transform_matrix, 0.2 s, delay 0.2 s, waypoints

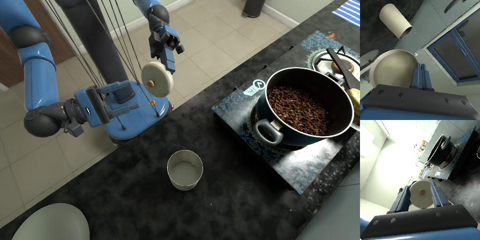R 565 -100 1125, 30 95 2, 60 -18 -78, 52. L 555 37 1124, 88 -46 -7, 33 51 80, 1. Camera 863 -165 1510, -36 28 -89, 62 78 -1
right matrix: 0.740 0.600 0.303 0.565 -0.248 -0.175 0.953 -0.100 0.625 -0.780 0.019 1.125; gripper: 0.052
left matrix: 0.336 0.326 0.884 0.555 0.725 0.509 -0.464 0.037 -0.601 0.796 -0.065 1.124; gripper: 0.001

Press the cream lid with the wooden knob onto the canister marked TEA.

right matrix: 0.741 0.597 0.307 0.562 -0.256 -0.171 0.951 -0.092 0.621 -0.784 0.026 1.121
left matrix: 0.339 0.326 0.883 0.554 0.726 0.506 -0.466 0.036 -0.599 0.798 -0.065 1.125; gripper: 0.000
